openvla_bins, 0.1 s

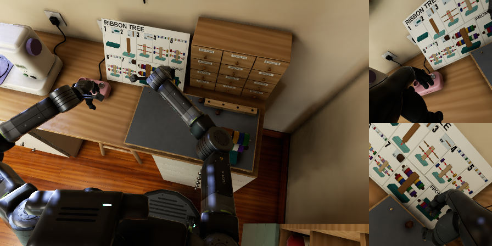R -95 -174 1077, 2 39 92, 6 -92 39, 30, tips 15 24 124, 23 70 126, 6 69 125, -10 40 66, -22 39 60. L -370 -98 989, 0 39 92, 3 92 -39, 58, tips 15 -10 124, 24 -83 125, 6 -83 126, -10 -40 66, -21 -39 59. Base. Camera 1059, 0 -39 -92

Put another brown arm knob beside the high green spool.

126 132 137 128 128 128 79 128 128 128 128 128 128 128 128 128 128 128 128 128 128 128 128 128 128 128 128 128 154 128 128 128 128 128 128 128 128 128 128 128 128 128 128 128 128 128 128
